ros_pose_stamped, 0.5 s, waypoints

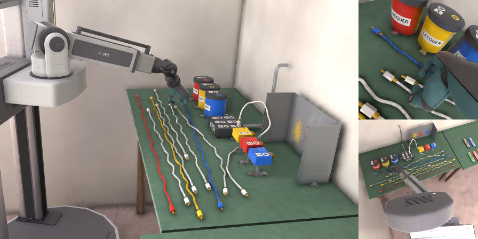R 487 427 827, -28 15 -95, 88 43 -19, 7, tips 17 29 104, 18 66 105, 6 36 87, -8 31 78, -18 32 70. Base. Camera 701 -1433 1518, -10 92 -38, 99 13 5
pose: {position: {x: 0.4870, y: 0.4267, z: 0.8266}, orientation: {x: -0.533, y: -0.831, z: 0.011, w: 0.160}}
gripper: {position: 0.0074}
thumb: {thumb_x: 0.0174, thumb_y: 0.0286, thumb_z: 0.1038}
index: {index_x: 0.0178, index_y: 0.0658, index_z: 0.1047}
middle: {middle_x: 0.0062, middle_y: 0.0361, middle_z: 0.0866}
ring: {ring_x: -0.0083, ring_y: 0.0313, ring_z: 0.0781}
little: {little_x: -0.0182, little_y: 0.0322, little_z: 0.0703}
base: {forward: 0.0000, left: 0.0000, turn_left: 0.000}

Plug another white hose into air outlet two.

pose: {position: {x: 0.4887, y: 0.4360, z: 0.7962}, orientation: {x: -0.535, y: -0.829, z: 0.010, w: 0.162}}
gripper: {position: 0.0035}
thumb: {thumb_x: 0.0176, thumb_y: 0.0307, thumb_z: 0.1037}
index: {index_x: 0.0181, index_y: 0.0637, index_z: 0.1054}
middle: {middle_x: 0.0063, middle_y: 0.0365, middle_z: 0.0871}
ring: {ring_x: -0.0088, ring_y: 0.0311, ring_z: 0.0775}
little: {little_x: -0.0175, little_y: 0.0319, little_z: 0.0705}
